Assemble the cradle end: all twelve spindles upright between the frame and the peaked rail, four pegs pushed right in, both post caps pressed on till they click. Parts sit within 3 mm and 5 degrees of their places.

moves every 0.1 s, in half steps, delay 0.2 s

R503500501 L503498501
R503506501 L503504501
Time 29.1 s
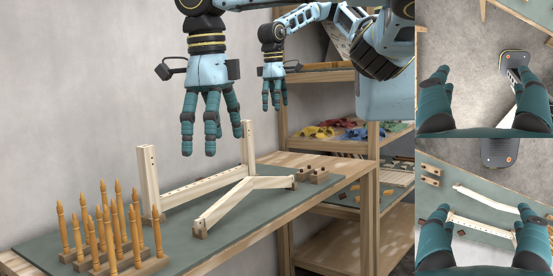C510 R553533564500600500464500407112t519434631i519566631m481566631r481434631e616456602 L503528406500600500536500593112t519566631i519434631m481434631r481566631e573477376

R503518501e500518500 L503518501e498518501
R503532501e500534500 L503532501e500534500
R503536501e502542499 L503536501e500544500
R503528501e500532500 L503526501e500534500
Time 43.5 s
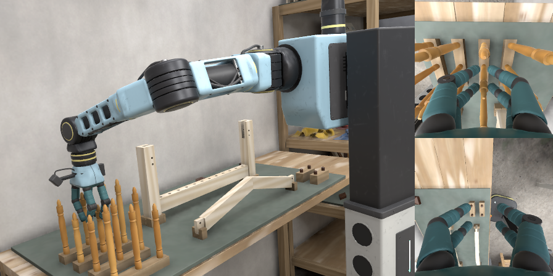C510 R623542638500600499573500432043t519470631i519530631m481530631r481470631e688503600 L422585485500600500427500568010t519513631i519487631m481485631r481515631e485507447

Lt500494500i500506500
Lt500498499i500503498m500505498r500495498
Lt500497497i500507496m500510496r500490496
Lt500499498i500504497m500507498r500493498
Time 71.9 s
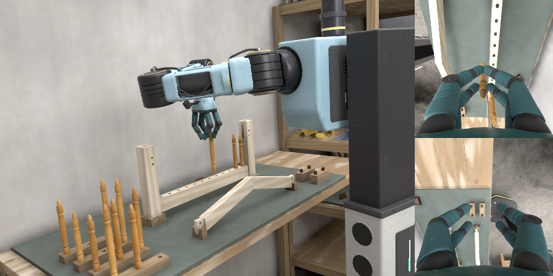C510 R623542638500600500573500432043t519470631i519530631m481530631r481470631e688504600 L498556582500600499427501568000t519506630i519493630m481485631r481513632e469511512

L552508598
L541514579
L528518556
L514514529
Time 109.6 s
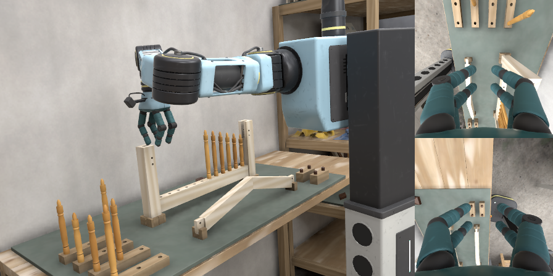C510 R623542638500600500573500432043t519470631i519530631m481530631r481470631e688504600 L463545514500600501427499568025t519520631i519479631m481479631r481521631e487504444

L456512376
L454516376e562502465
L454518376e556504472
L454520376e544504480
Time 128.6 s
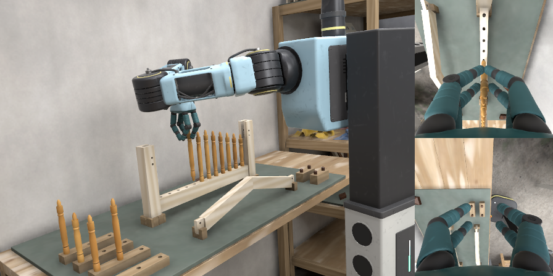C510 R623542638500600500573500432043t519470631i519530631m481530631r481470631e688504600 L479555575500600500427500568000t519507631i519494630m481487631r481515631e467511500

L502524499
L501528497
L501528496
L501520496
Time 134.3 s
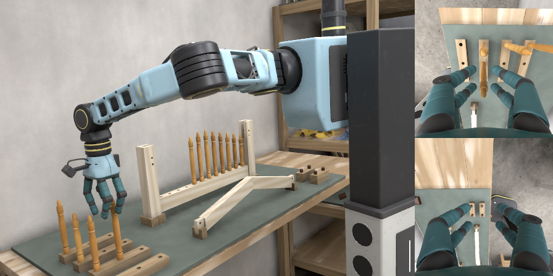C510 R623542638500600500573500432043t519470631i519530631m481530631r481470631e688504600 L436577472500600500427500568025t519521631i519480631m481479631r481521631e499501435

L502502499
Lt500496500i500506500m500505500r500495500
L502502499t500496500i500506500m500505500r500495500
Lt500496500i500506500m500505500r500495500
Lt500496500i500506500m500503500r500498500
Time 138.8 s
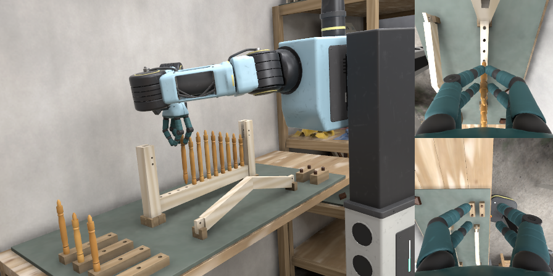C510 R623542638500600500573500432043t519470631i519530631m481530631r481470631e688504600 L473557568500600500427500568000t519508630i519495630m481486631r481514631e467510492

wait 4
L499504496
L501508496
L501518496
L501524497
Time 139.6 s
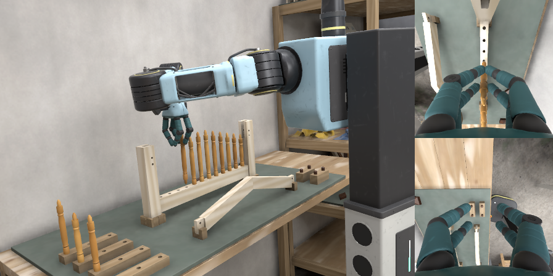C510 R623542638500600500573500432043t519470631i519530631m481530631r481470631e688504600 L473557568500600500427500568000t519508630i519495630m481486631r481514631e467510492

L501528497
L501528497
L501520497
hold
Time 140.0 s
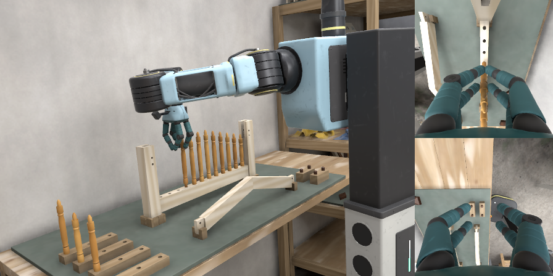C510 R623542638500600500573500432043t519470631i519530631m481530631r481470631e688504600 L473562568500600500427500568000t519508630i519495630m481486631r481514631e467512491

hold
hold
L501498497
L501496497t500502500i500498500m500502499r500498499
L499494498t500508501i500490501m500497500r500503500
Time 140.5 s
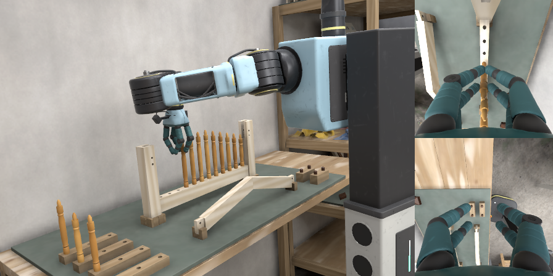C510 R623542638500600500573500432043t519470631i519530631m481530631r481470631e688504600 L473564568500600500427500568000t519508630i519495630m481486631r481514631e467512491

L499490498t500512501i500485501m500494500r500506500
L499466496i500486500m500494500r500506500
L494442489500504500500m500496500r500504500
L480430473500514500500i500497500
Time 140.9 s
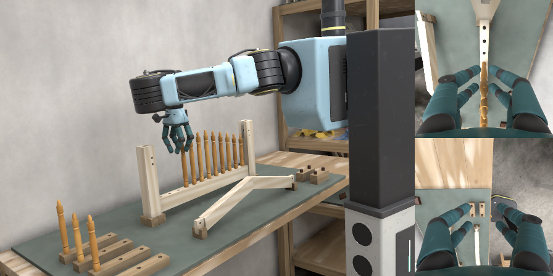C510 R623542638500600500573500432043t519470631i519530631m481530631r481470631e688504600 L472563568500600500427500568017t519518631i519485631m481482631r481518631e467512491

L464436453500528500500
L453452438500536500500
L450468431500542500500
L450478431498542501500
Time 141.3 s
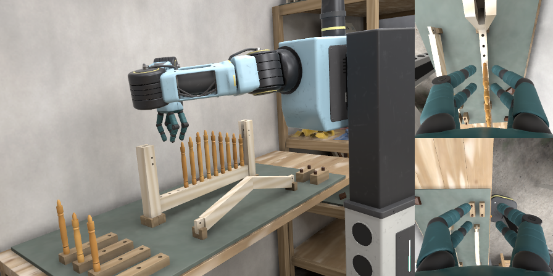C510 R623542638500600500573500432043t519470631i519530631m481530631r481470631e688504600 L468551562500600501435499576025t519521631i519479631m481479631r481521631e467509488

L451482433498542501500
L451486433498542501500
L451488433500542500500
L453488432500542500500
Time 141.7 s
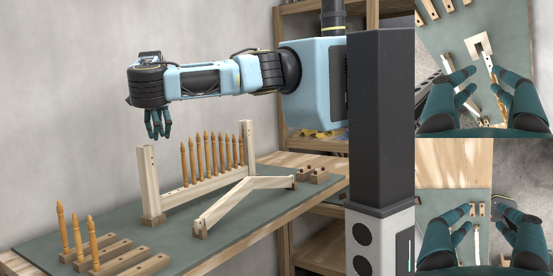C510 R623542638500600500573500432043t519470631i519530631m481530631r481470631e688504600 L459547550500600500457500590025t519521631i519480631m481479631r481521631e468507477

L453490432500542500500
L453494432498542501500
L453498432498544501500
L455500433498544501500
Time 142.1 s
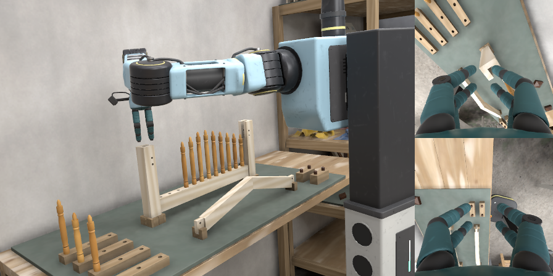C510 R623542638500600500573500432043t519470631i519530631m481530631r481470631e688504600 L450545538501600501483499599025t519521631i519480631m481479631r481521631e472505467

L455500433501542502500
L455504433501542502500
L455510433501542502500
L456516431498542501500
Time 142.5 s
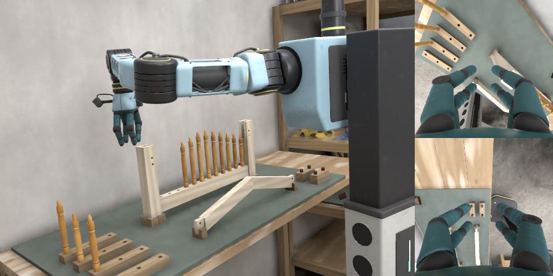C510 R623542638500600500573500432043t519470631i519530631m481530631r481470631e688504600 L441546526500600501510499599025t519521631i519480631m481479631r481521631e475504459

L457520432498542501500
L459522432498544501500
L459524432501544502500e517502475
L459524432501542502500
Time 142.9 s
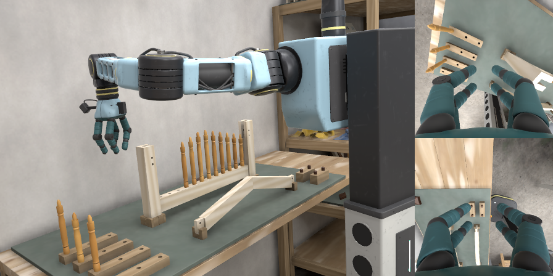C510 R623542638500600500573500432043t519470631i519530631m481530631r481470631e688504600 L433549514501600500536500593025t519521631i519480631m481479631r481521631e479502454

L459524432501542502500
L459524432498542501500
L459524432498542501500
L459524432501542502500
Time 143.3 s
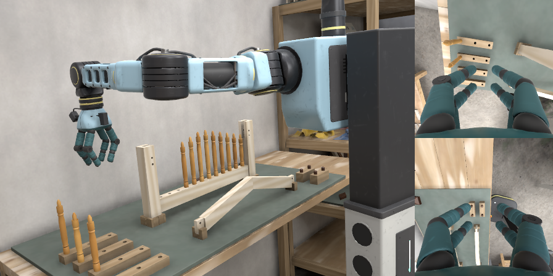C510 R623542638500600500573500432043t519470631i519530631m481530631r481470631e688504600 L425553501500600500560499580025t519521631i519480631m481479631r481521631e482502450

L459526432501542502500
L459530432501542502500
L460540436499542503500
L472558451499532503500
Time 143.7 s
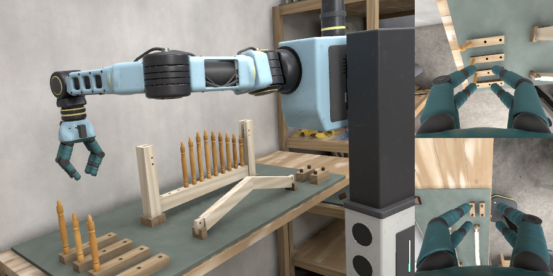C510 R623542638500600500573500432043t519470631i519530631m481530631r481470631e688504600 L417558489501600501579499561025t519521631i519480631m481479631r481521631e482502449

L482574468499520503500
L493582486
L499584496
L502576499
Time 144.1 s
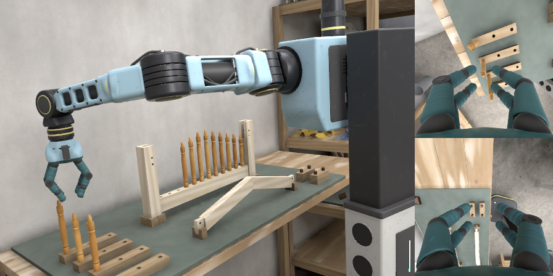C510 R623542638500600500573500432043t519470631i519530631m481530631r481470631e688504600 L412570481500600500589500546025t519521631i519480631m481479631r481521631e481502450

L504564499
L504538499
L504516499
hold
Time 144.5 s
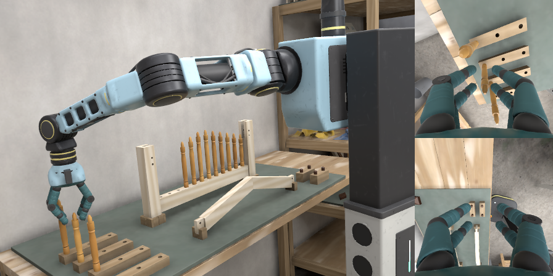C510 R623542638500600500573500432043t519470631i519530631m481530631r481470631e688504600 L412583481500600500589500545025t519521631i519480631m481479631r481521631e479504453

hold
hold
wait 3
L503498501
hold
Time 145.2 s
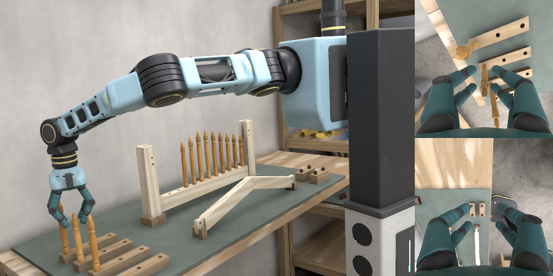C510 R623542638500600500573500432043t519470631i519530631m481530631r481470631e688504600 L412584481500600500589500545025t519521631i519480631m481479631r481521631e479504453

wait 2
L504500499t500494500i500505500m500505500r500495500
hold
L504502499t500494500i500505500m500505500r500495500
Lt500494500i500505500m500505500r500495500
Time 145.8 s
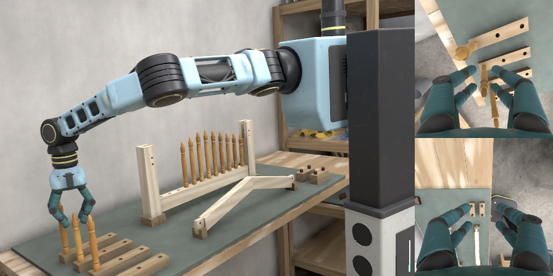C510 R623542638500600500573500432043t519470631i519530631m481530631r481470631e688504600 L412584481500600500589500545023t519519632i519481631m481480631r481520631e479504453

Lt500494500i500505500m500505500r500495500
Lt500494500i500505500m500500501r500498500
Lt500494500i500505500m500499500r500500499
Lt500495499i500505500r500500499
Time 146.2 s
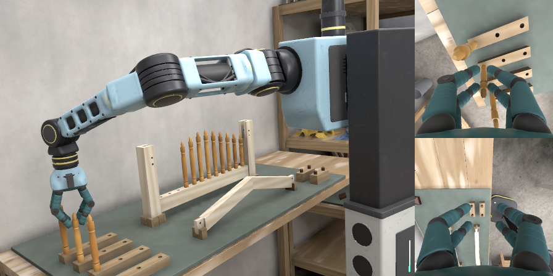C510 R623542638500600500573500432043t519470631i519530631m481530631r481470631e688504600 L412585481500600500589500545008t519511632i519487631m481485631r481515631e479504453

Li500505500
Li500501499m500503499r500499500
Lt500496498i500505497m500508497r500494498
Lm500507498r500495499
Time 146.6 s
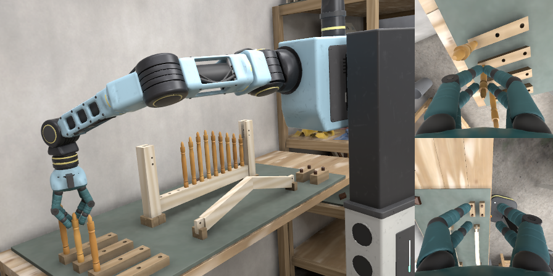C510 R623542638500600500573500432043t519470631i519530631m481530631r481470631e688504600 L412585481500600500589500545000t519506631i519492631m481484632r481515631e479504453

hold
Lt500497499
L502494499r500495498
L502484499
L502460499
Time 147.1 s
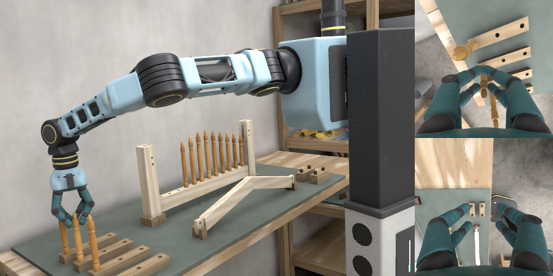C510 R623542638500600500573500432043t519470631i519530631m481530631r481470631e688504600 L412585481500600500589500545000t519505631i519492630m481486631r481515631e479504453

L502434499e509498484
L504408501500502500500
L511394507499504498500
L535406526499516498500t500498499i500504499
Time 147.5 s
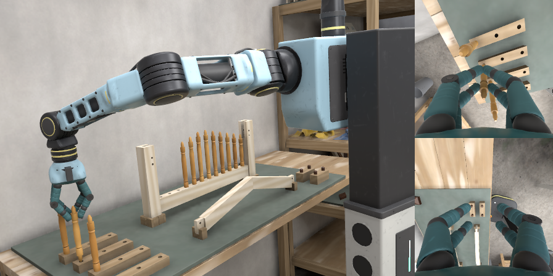C510 R623542638500600500573500432043t519470631i519530631m481530631r481470631e688504600 L412579481500600500589500545000t519505631i519492631m481486631r481514631e480503452

L557432548499528498500
L575462563500536500500
L584482570500540500500i500504498
L589494572501542497500
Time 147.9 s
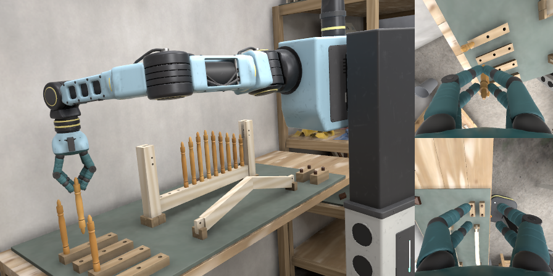C510 R623542638500600500573500432043t519470631i519530631m481530631r481470631e688504600 L417563485500600500593500537000t519505631i519492631m481486631r481514631e484502448

L590498574501542497500i500503498e506502494
L590500574501542497500e500506500
L590500574501544497500e497504503
L590500574501544497500e491504510
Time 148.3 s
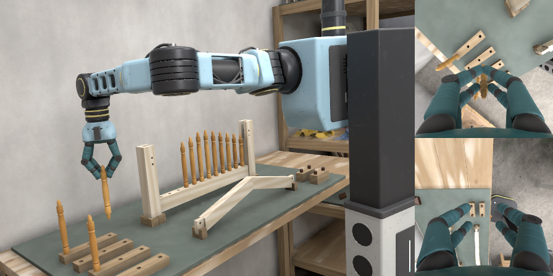C510 R623542638500600500573500432043t519470631i519530631m481530631r481470631e688504600 L432560498499600500599501513000t519505631i519492631m481486631r481514631e487500445

L590500574501544497500
L588500575501542497500
L588498575501542497500
L588496575501542497500
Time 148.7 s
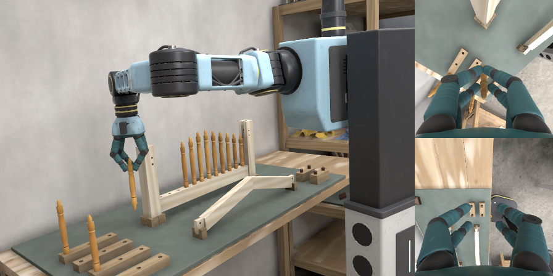C510 R623542638500600500573500432043t519470631i519530631m481530631r481470631e688504600 L448560512499600500599501486000t519505631i519492630m481486631r481514631e486501446

L586494576501544497500
L581494580499544498500
L570494584499542498500
L534500592502534499500
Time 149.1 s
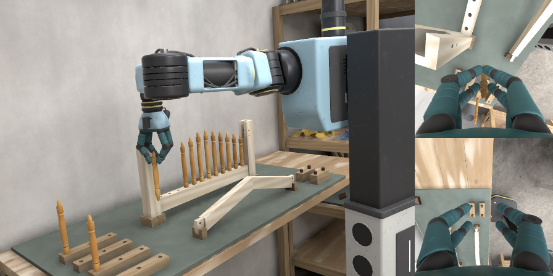C510 R623542638500600500573500432043t519470631i519530631m481530631r481470631e688504600 L463560526500600500592500460000t519505631i519492630m481486631r481514631e481502451

L493506596502526499500
L455512590502516499500
L436514576e473516580
L442522552e484508557
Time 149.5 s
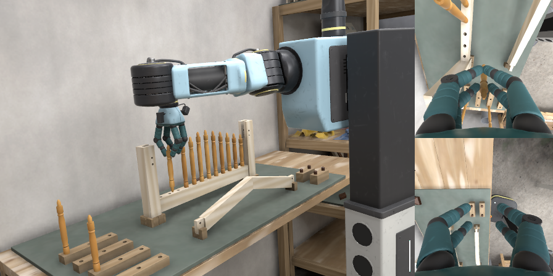C510 R623542638500600500573500432043t519470631i519530631m481530631r481470631e688504600 L470560542500600499581500441000t519505631i519492630m481486631r481514631e472507466

L460526531
L481520513
hold
hold
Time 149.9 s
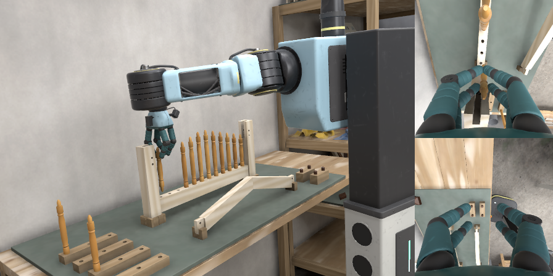C510 R623542638500600500573500432043t519470631i519530631m481530631r481470631e688504600 L460563554501600499579499438000t519505631i519492630m481486631r481514631e468509478

L499500498
hold
hold
hold
hold
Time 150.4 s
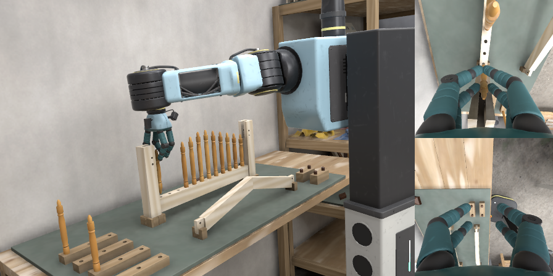C510 R623542638500600500573500432043t519470631i519530631m481530631r481470631e688504600 L459565555500600500579500438000t519505631i519492630m481486631r481514631e468509478

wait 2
L499502498
L499508498
L499518498
L502524499
L502528499
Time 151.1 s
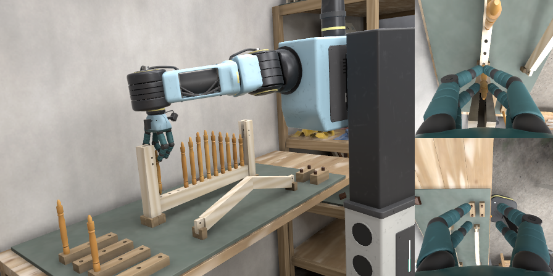C510 R623542638500600500573500432043t519470631i519530631m481530631r481470631e688504600 L459566554500600500579500438000t519505631i519492630m481486631r481514631e468509478

L501528497
L501520497
hold
hold
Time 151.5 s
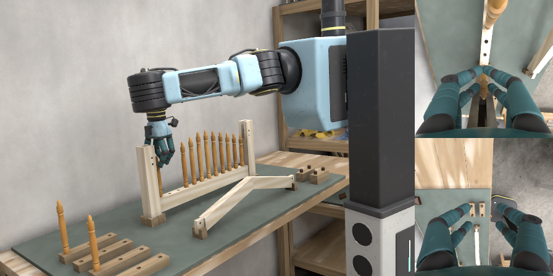C510 R623542638500600500573500432043t519470631i519530631m481530631r481470631e688504600 L459571555500600500579500438000t519505631i519492630m481486631r481514631e468511479

hold
L501498497m500505498
L501496497t500503500i500499500m500502499r500498499
Lt500511501i500492501m500497500r500503500
L502490499t500515500i500488500m500494500r500506500
L501464497t500512500i500489500m500494500
